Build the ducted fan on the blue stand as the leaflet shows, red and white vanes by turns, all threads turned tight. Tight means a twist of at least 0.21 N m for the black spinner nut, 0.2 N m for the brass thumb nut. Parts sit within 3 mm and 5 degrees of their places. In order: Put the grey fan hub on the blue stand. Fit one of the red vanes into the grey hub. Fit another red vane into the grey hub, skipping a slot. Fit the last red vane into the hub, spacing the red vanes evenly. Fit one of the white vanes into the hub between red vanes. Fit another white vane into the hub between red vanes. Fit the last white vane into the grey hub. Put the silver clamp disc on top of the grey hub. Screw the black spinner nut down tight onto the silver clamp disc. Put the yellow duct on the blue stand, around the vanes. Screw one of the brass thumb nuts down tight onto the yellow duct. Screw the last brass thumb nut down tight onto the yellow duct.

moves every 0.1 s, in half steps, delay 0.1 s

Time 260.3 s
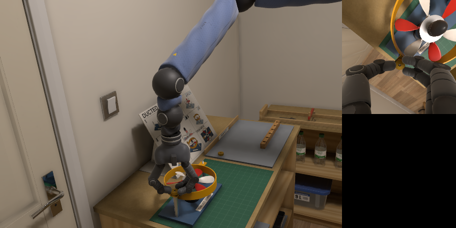C521 R489651474495600501600505495014t500481658i515516660m485519661e560511539

R498500495501606503500e504546502
R498500495500602500500
R498500495500592500500
R498500495502582501500
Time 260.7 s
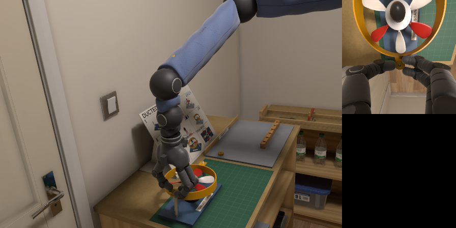C521 R490651474497600503575505434014t500481658i515516660m485519661e560518540

R498500495502576501500
R498500495502576501500e501530494
R498500495501576503500e497518492
R498500495501576503500e492496489
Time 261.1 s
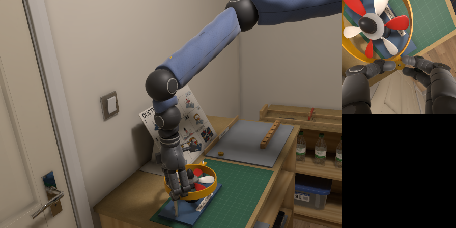C521 R490651474499600505527505404014t500481658i515516660m485519661e561524540

R497500496502576501500e494500490
R496500495500576500500t500514493i500490494m500483491e492494489
R496500495500578500500e492492489
R495498497500578500500e492502489
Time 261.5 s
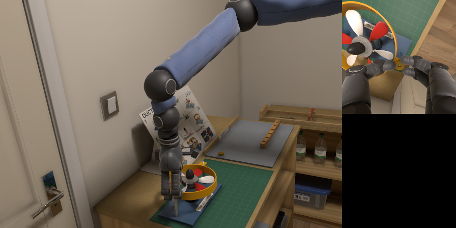C521 R491651474501600505474505404012t500481657i515512660m485520661e560523538

R495500497502576501500i500494496m500481490e494496490
R495500497502570501500e497498494
R494500499500544500500i500500499m500480489
hold
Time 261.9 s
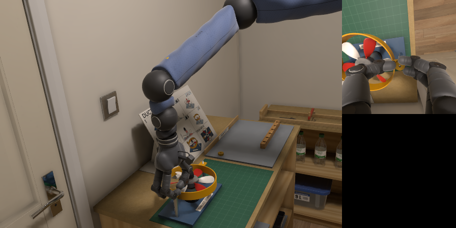C521 R491651473504600504429506430010t500481658i515506657m485521661e559522537

Ri500503502
R496500500
Rt500510495i500502501m500486492
Rt500503499i500501500m500495498
Rt500499500m500501500
Rt500497500i500503500m500502500
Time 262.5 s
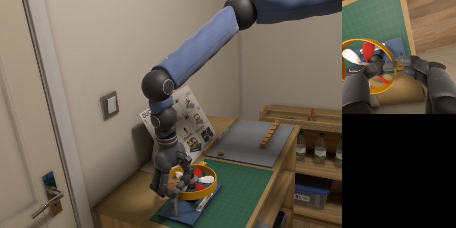C521 R491651473504600504424506435009t500481658i515505656m485521661e559522538

Rt500496500i500504500m500504500
Rt500495501i500508501m500505500
Rt500493500i500515503m500504499
Rt500497501i500519505m500501499
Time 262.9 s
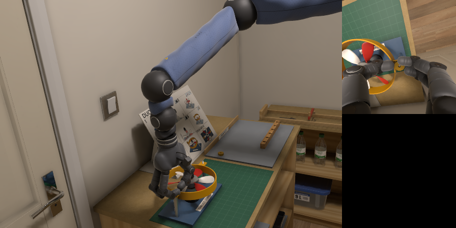C521 R491651473504600504424506435019t500475658i515508654m485525661e559522537

Ri500523506m500499499
Ri500520506
Ri500504502
Ri500496500
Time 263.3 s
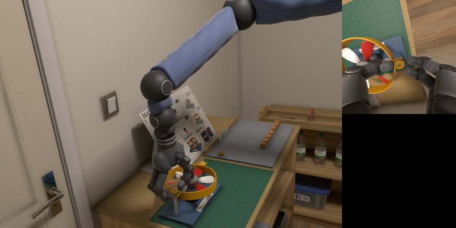C521 R490651473504600504424506435031t500474659i515530661m485525660e559522537

hold
Ri500496499
hold
Ri500499500
hold
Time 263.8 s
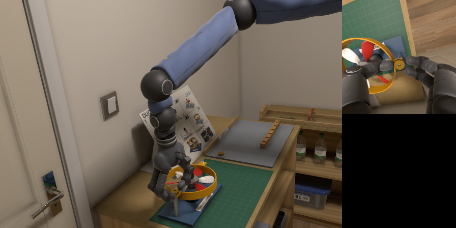C521 R490651473504600504424506435028t500474659i515524660m485525660e559522537

Rt500504500i500495500m500495500
Rt500505500
Ri500495500m500495500
Rt500503500i500495500m500495500
Rt500498500i500495500m500495500
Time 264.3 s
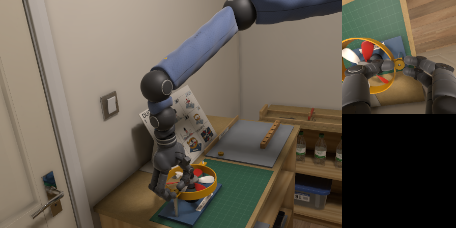C521 R490651473504600504424506435018t500478659i515519660m485519660e559522537

Ri500495500m500495500
Rt500500499i500500499m500499499
Rt500507496i500496497m500495497
Rt500513494i500492495m500491495
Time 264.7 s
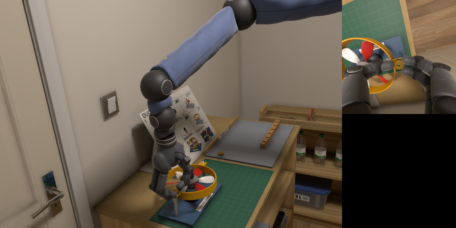C521 R490651473504600504424506435017t500477659i515516660m485517660e559522537

Rt500515492i500489494m500488493
Rt500513493
Rt500514493i500487494m500486493
Rt500512495i500489495m500487494
Rt500509496i500491496m500489495
Rt500511495i500490495m500488494
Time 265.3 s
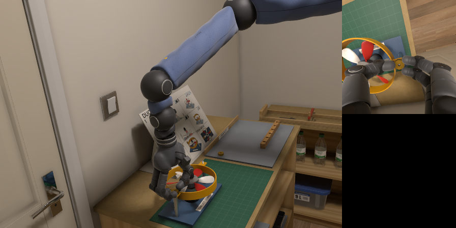C521 R490651473504600503424505435014t500480658i515516660m485517661e559522538

R501500498500508500500t500513493i500488493m500486492
R502500496502534501500i500487493e501510498
R502498496502560501500e497494496
R502500496500572500500
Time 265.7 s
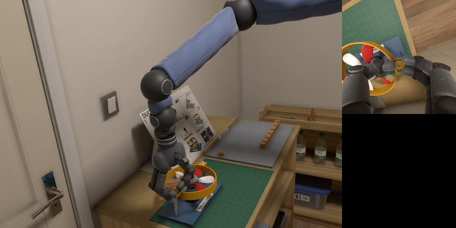C521 R490651473505600503412505453014t500480658i515515660m485519661e559522537

R501500498500574500500i500489493m500483491e506520505
R500500500502574501500i500493495m500482490
R500500500502568501500i500496498
R500500500500544500500
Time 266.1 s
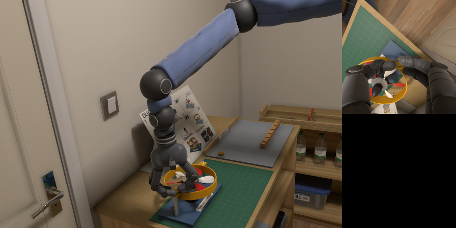C521 R490651472505600501400505502011t500481657i515508657m485520662e561526539

hold
Ri500501500m500480489
hold
Rt500509496i500501500m500486493
Rt500503499i500501500m500495498
Rt500499500m500501500
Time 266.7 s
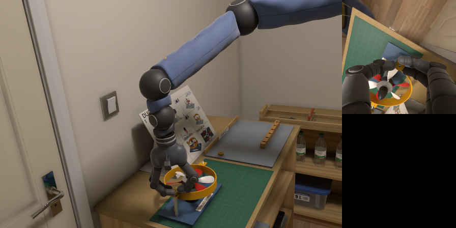C521 R490651472506600500401506509010t500481658i515507657m485520662e561527539

Rt500497500i500503500m500502500
Rt500496500i500504500m500504500
Rt500495500i500507501m500505500
Rt500494500i500515503m500507499
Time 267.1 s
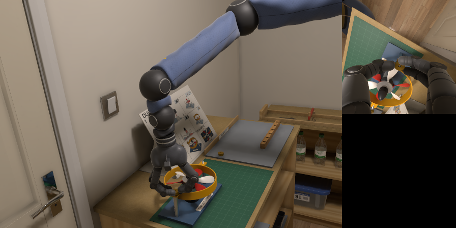C521 R490651472506600500401506509014t500478658i515507656m485522662e561527539

Rt500496501i500519505m500502499
Ri500523505m500500499
Ri500513503
Ri500502500
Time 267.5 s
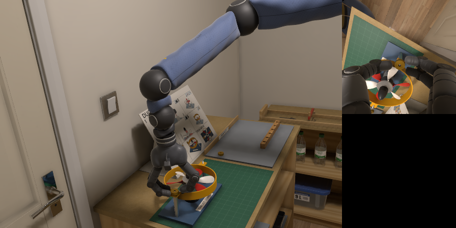C521 R490651473506600500401506510031t500473658i515525660m485527661e561527540

Ri500496500
hold
Ri500497500
hold
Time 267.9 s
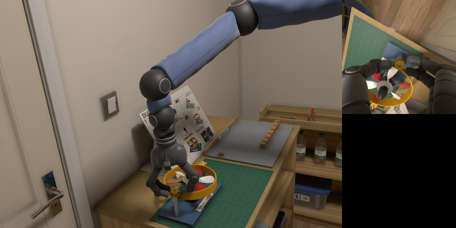C521 R490651473506600500401506510031t500473659i515526660m485526661e561527540

R501496498
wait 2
R502494496e496494495
R502482496e493470496
R504464502500498500500e493448501
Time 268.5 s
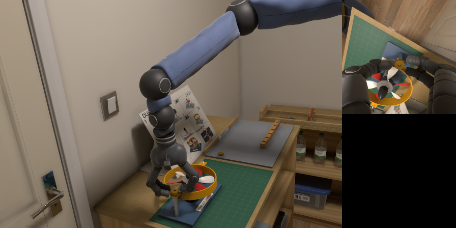C521 R490650473506600500401506510031t500473659i515526660m485526661e561524539

R512442520500486500500e506436519
R524430542500470500500
R532450564499446502500
R539480577499428502500
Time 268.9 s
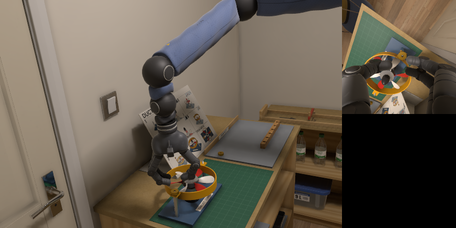C521 R492640477505600501400505499031t500473659i515526660m485526661e563513544

R543502583499418502500e543468556
R542510580500416500500e541468551
R538512578500418500500e547488553
R539512577498420499500
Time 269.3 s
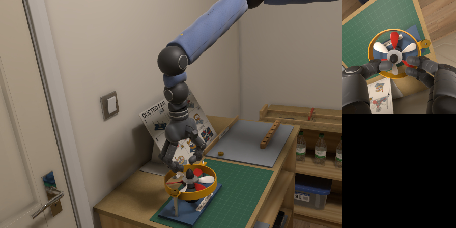C521 R502640497502600502421503439031t500473659i515526660m485526661e575505559

R540510579497420501500
R542510580497418501500
R544512581497416501500e549478541
R544512581498416499500e548474538
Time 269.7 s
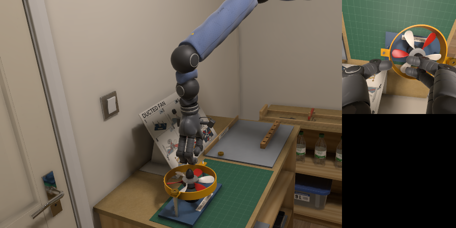C521 R510643514500600501469501405031t500473659i515526660m485526661e587501570

R540512579498416499500e547478536
R541514582498416499500e546480533
R540510584498416499500e542478528
R541512582496416498500e535482523
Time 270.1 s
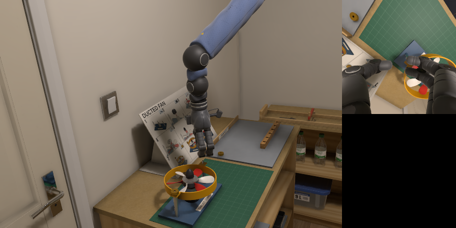C521 R518646530500600500523500403031t500473659i515526660m485526661e595497575

R541512582496416498500e533480519
R540510579499416497500
R540510579499418497500
R540512579499418497500
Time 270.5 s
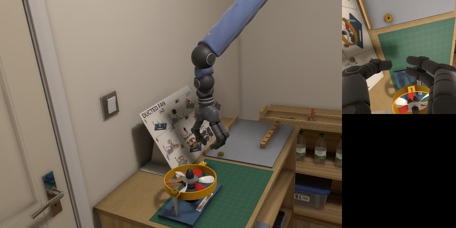C521 R527649548502600498575497434031t500473659i515526660m485526661e602491580

R540516579499416497500e512486506
R541524578501416498500
R535540568501426498500e512526511
R529558553501440498500e523568521
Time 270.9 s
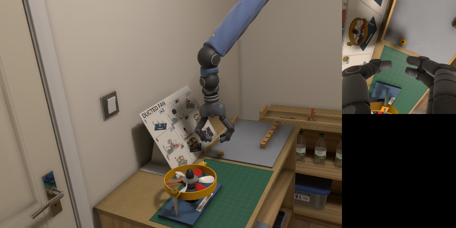C521 R536654567505600500600495497031t500473659i515526660m485526661e607489582

R518556530501464498500e523584521
R508542511e520572517
R501522498502498501500e509544509
hold
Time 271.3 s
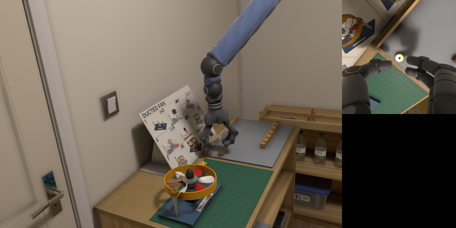C521 R539665574506600501598494518031t500473659i515526660m485526661e612502586

hold
hold
hold
hold
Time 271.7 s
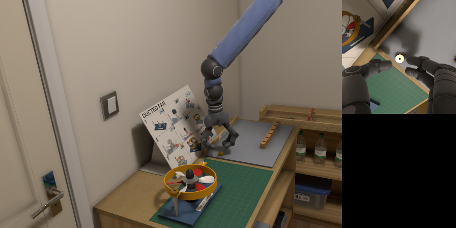C521 R539666573505600501598495519031t500473659i515526660m485526661e612503586

hold
R501496498
R501496498
hold
hold
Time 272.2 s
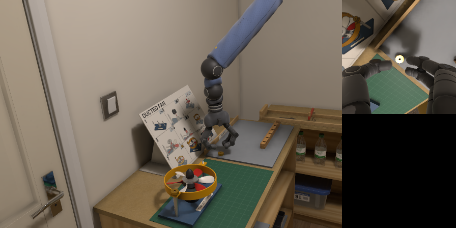C521 R539666573505600501598495518031t500473659i515526660m485526661e612503586

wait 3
R501508498
R502520501
R503530499e509554505
R501534498e520568508
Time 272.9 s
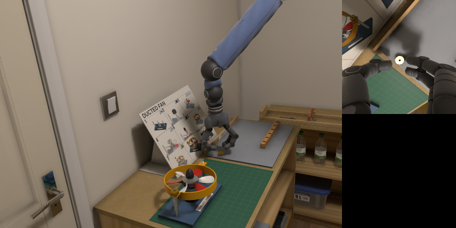C521 R539669574505600502598494519031t500473659i515526660m485526661e612507586

R505530498e512554504
R501516498e504534500
Re504520500
hold
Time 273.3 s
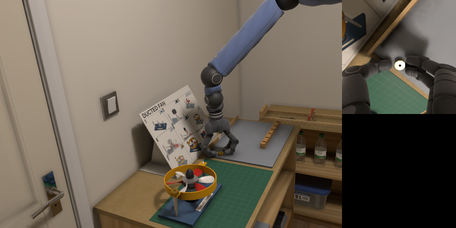C521 R539675574506600501598494518031t500473659i515526660m485526661e614514587

hold
hold
Rt500503500i500496500m500495500
Rt500511500i500489500m500488500
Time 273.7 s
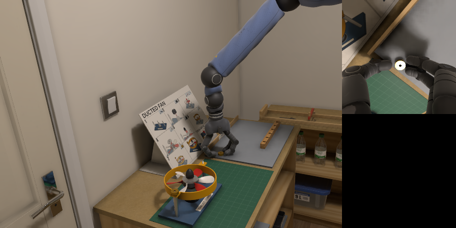C521 R539675574505600502598495518030t500473659i515526660m485526661e615515587

Rt500501499i500498499m500498499
Rt500501500i500498500m500497500
Rt500498500i500499500m500498499
Rt500502499i500496499m500495499
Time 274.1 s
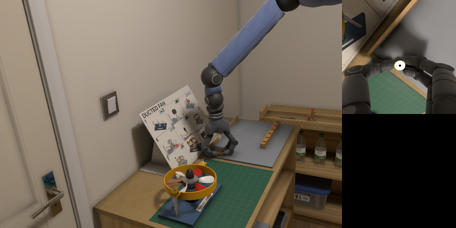C521 R539675574505600501598495518021t500477659i515520660m485520660e615515587

Rt500504497i500494498m500494498
Rt500505497i500494498m500494498
Rt500504498i500497499m500496498
Rt500504499i500497499m500496498
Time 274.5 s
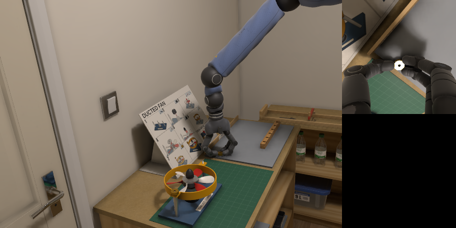C521 R539675574505600501598495518015t500479657i515516659m485516660e615515587

hold
Rm500495498
hold
hold
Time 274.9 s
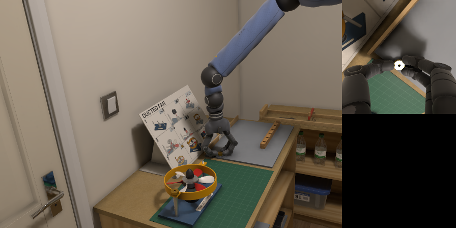C521 R539675574505600501598495518015t500479658i515516659m485516660e615515587

R501492498e500512500
R501486498e512512504
R502480496e513512505
R500472496e512506506
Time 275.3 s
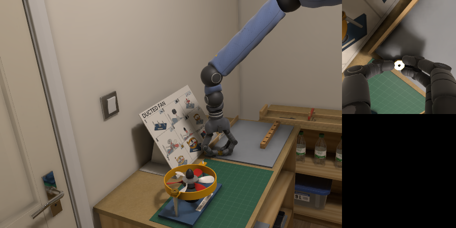C521 R539673574505600501598495518015t500479658i515516659m485516660e617516588

R500466496
R501464498
R500472500
R502488496
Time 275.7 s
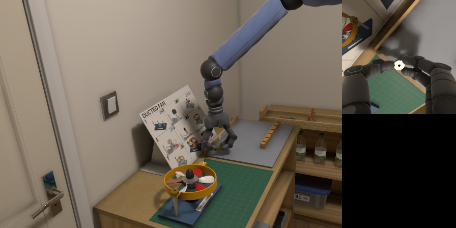C521 R539667574505600502598495518015t500479658i515516659m485516660e619514590

hold
hold
R501482498
R500462496500496500500
R499436493500478500500
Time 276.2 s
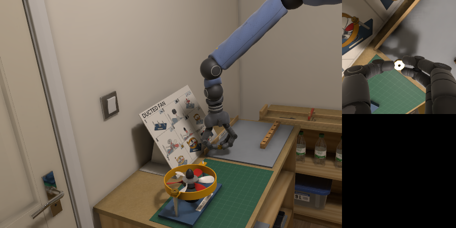C521 R539666574505600502598494518015t500479658i515516659m485516660e620513590

R497418485500456500500e512464508
R490410468501438498500t500505499i500496499e504466502
R484420449501426498500m500494497
R476440429501420498500t500506498i500495498e478480491
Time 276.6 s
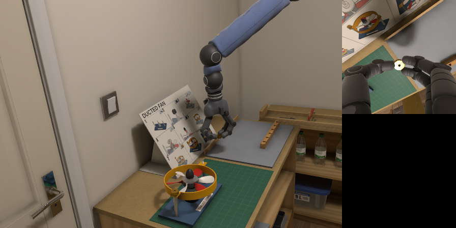C521 R538650571504600503589495545015t500479658i515516659m485516660e623505591

R471456417503418499500m500493497e469494486
R469472407503418499500t500507497i500494497m500492496
R467480406500420500500
R468484405500420500500
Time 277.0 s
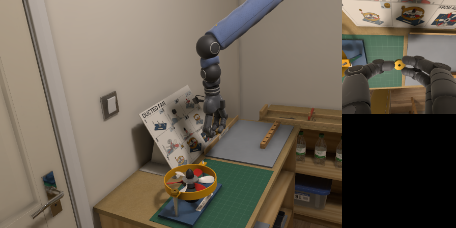C521 R531640552501600507541493591014t500479658i515516660m485516660e613500587

R468484405500420500500
R468484405499420502500e447480468
R469492407499422502500e448482466
R474510416499428502500
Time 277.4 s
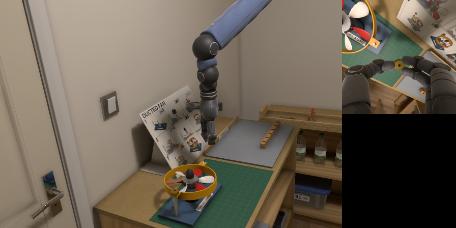C521 R524638533496600506483493598014t500479658i515516660m485516660e601495579

R476528429500440500500
R486534457500464500500
R496532482
R504518497
